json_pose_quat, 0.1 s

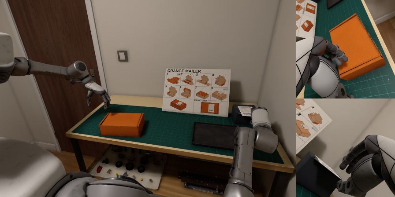R 817 -625 940, 80 -19 -56, 57 1 82, 24, tips 15 30 134, 25 70 135, 6 71 135, -11 71 131. L 704 218 996, -5 17 -99, -26 95 17, 81, tips 11 -2 134, 25 -100 136, 7 -100 135, -11 -101 132. Base. Camera -42 -355 1419, 86 30 -41, 29 -95 -7
{"right": {"position": [0.817, -0.625, 0.940], "rotation": [0.387, 0.654, 0.594, 0.263], "gripper": 0.024, "thumb": [0.015, 0.030, 0.134], "index": [0.025, 0.070, 0.135], "middle": [0.006, 0.071, 0.135], "ring": [-0.011, 0.071, 0.131]}, "left": {"position": [0.704, 0.218, 0.996], "rotation": [0.011, 0.133, -0.987, -0.086], "gripper": 0.081, "thumb": [0.011, -0.002, 0.134], "index": [0.025, -0.100, 0.136], "middle": [0.007, -0.100, 0.135], "ring": [-0.011, -0.101, 0.132]}, "base": [0.000, 0.000, 0.000]}

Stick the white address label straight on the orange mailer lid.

{"right": {"position": [0.819, -0.616, 0.939], "rotation": [0.377, 0.646, 0.610, 0.262], "thumb": [0.016, 0.030, 0.134], "ring": [-0.011, 0.072, 0.132]}, "left": {"rotation": [0.011, 0.133, -0.987, -0.085], "thumb": [0.010, -0.002, 0.134], "index": [0.025, -0.099, 0.136], "middle": [0.006, -0.100, 0.135]}, "base": [0.000, 0.000, -0.001]}
